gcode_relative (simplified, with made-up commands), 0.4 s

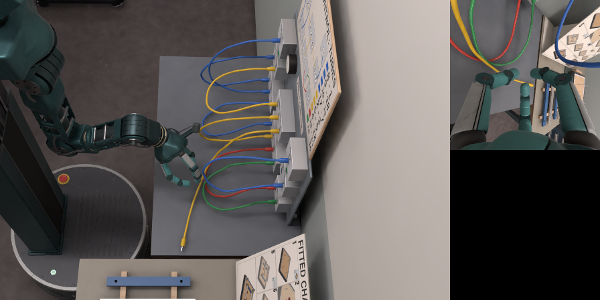R 441 -114 951, 55 -52 -66, -33 -86 40, 24, tips 0 -21 152, 17 10 152, -18 10 153. Base. Camera 426 -769 2428, 7 45 -89, 100 -3 6

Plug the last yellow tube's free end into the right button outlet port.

G91 G1 X-23.9 Y-74.4 Z-58.1 A-0.5 B-1.4 C-16.7 S24.8
